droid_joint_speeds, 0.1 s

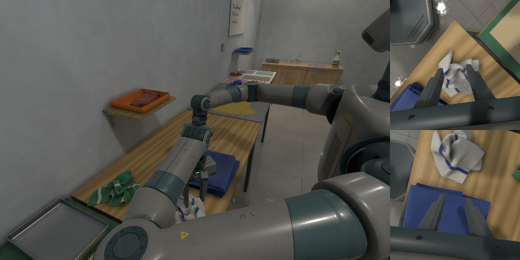R joints 79 34 -82 102 -91 79 -29, 597 -84 920, -3 28 -96, 100 10 0, 45. L joints 81 39 -85 125 81 -91 45, 496 142 926, 4 -4 -100, 64 77 0, 50. Torso joints 708. Base. Camera 276 594 1479, 38 -79 -48, -90 -43 -1

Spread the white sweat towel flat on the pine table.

[0.01, -0.15, -0.04, -0.21, 0.10, 0.10, -0.69, 0.67, -0.06, 0.10, -0.05, 0.06, -0.11, 0.18, -0.48, 0.61, -0.002, 0.000, 0.000, 0.00]
